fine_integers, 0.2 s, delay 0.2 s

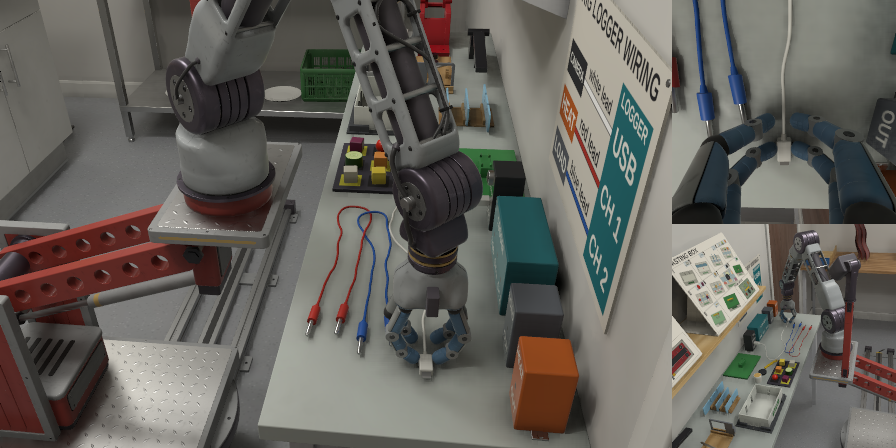R 653 -334 18, 0 5 -100, 100 6 0, 15, tips 18 -17 145, 18 15 144, -18 16 144, -18 -16 144. Base. Camera 624 -989 644, -11 83 -55, 99 12 -2
65254,-33351,1835,-21348,-22624,-548,1546,1834,-1688,14510,1842,1458,14425,-1842,1550,14401,-1842,-1582,14418,0,0,0

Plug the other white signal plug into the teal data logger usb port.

65279,-33359,1205,-21362,-22638,-550,2464,1834,-2027,14666,1842,2024,14694,-1842,2104,14685,-1842,-2148,14707,2,8,1
